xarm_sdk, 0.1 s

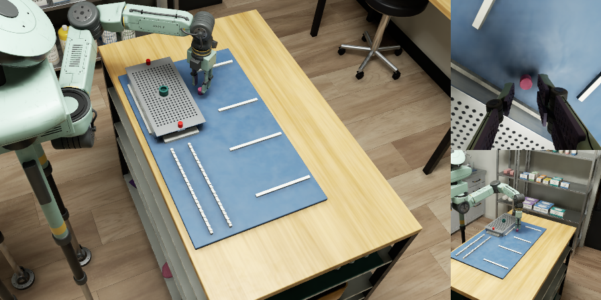R 685 145 64, 0 0 -100, 57 -82 0, 33. Base. Camera 186 -983 1289, 30 54 -79, 91 -41 6
arm.set_servo_cartesian([684.6, 145.3, 64.4, -179.8, -0.1, 34.8])
arm.set_gripper_position(230)
base.move(0.0, 0.0, 0.0)

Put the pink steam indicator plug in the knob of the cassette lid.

arm.set_servo_cartesian([685.1, 145.7, 62.4, -179.9, -0.1, 34.9])
base.move(0.0, -0.1, 0.0)
